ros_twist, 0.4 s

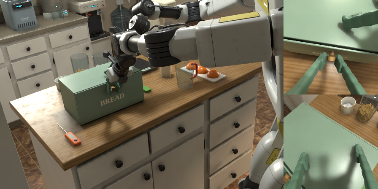R 700 -290 187, 62 -1 -78, -1 -100 0, 124. L 663 -144 137, 38 -43 -82, -75 -66 0, 22. Camera 301 1103 783, 17 -87 -47, -99 -14 -9

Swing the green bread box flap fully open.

right_twist: {linear: {x: 0.000, y: 0.000, z: 0.000}, angular: {x: 0.00, y: 0.00, z: 0.00}}
right_gripper: {position: 0.124}
left_twist: {linear: {x: -0.057, y: 0.066, z: -0.035}, angular: {x: 0.00, y: 0.00, z: 0.00}}
left_gripper: {position: 0.011}
